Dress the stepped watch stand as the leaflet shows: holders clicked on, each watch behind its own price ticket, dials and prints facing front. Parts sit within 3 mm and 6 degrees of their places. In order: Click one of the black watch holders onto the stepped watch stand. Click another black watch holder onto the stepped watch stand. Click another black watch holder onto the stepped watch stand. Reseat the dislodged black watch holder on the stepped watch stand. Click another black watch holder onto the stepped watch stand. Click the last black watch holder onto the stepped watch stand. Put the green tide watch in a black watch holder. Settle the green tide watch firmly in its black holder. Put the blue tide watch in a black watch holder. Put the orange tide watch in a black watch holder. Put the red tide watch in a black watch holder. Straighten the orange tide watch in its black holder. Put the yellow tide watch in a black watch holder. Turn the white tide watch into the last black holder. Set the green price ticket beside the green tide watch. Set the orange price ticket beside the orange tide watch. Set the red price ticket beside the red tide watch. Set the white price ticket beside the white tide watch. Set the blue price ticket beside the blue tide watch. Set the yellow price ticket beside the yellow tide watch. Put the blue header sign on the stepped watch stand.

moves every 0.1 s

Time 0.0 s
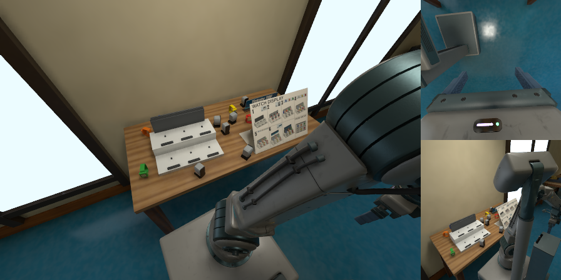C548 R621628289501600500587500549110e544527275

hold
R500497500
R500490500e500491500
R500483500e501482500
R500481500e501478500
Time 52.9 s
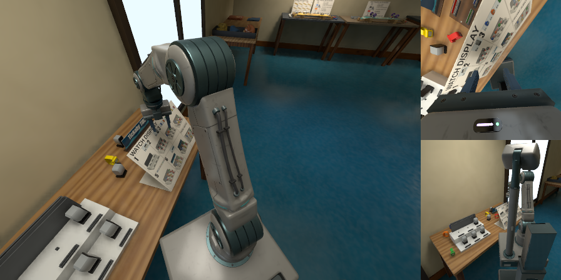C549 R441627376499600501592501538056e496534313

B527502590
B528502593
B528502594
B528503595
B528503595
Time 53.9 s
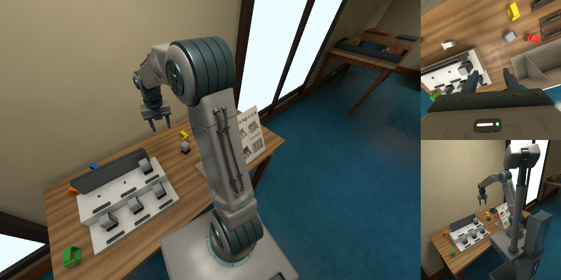C548 R441627375499600501592500538056e495534313

B520502564
R501500500 B518502557
B515502547
R501500501 B513501537
B509501528
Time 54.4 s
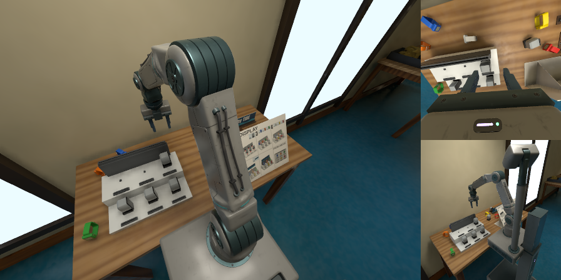C548 R441627376499600501592500538056e494534313

B507501519
R501500500 B503501510
hold
hold
R501499500
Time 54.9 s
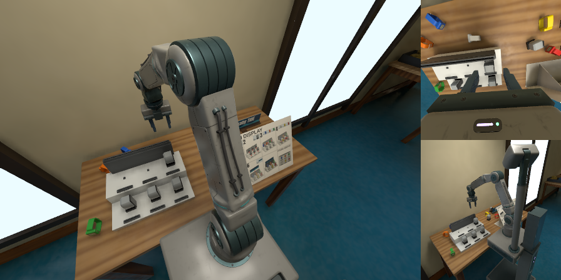C548 R441627376499600501592501538056e494534313

hold
hold
hold
R504503502500499500500 B500500500
R509508504
R518516509500497500500
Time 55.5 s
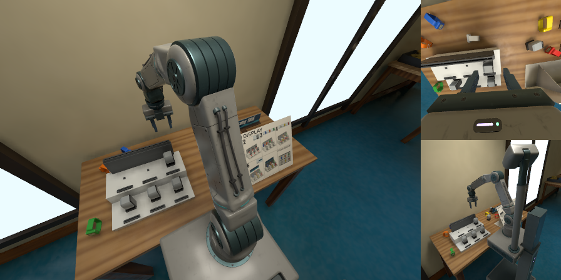C548 R443629377499600501592501539056e494534314

R527524513500495500500
R536532518500494500500
R542537520500493500507
R544539522500492500500
R545540522500492500500
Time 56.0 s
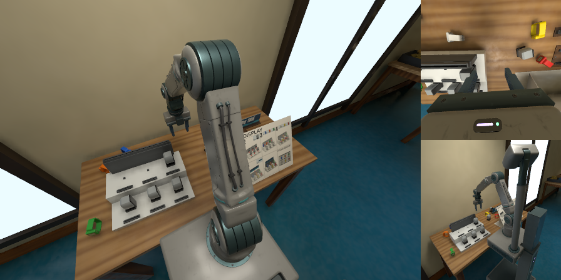C548 R461645386499600501587501549063e498537322

R545540522500492500500
R545540521500492500500
R545539521500492500500
R544538521501493499500
R539534520501494499500
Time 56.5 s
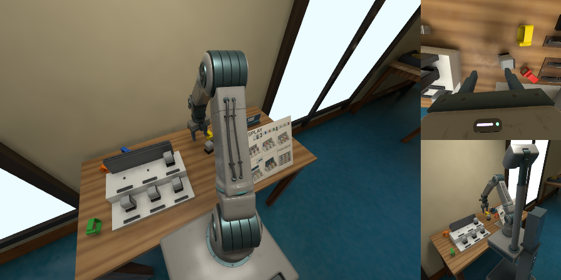C548 R483665398499600500579500561063e506546337

R532529516500495500500
R522520511500496500500
R514511506
R505504502501499500500
hold
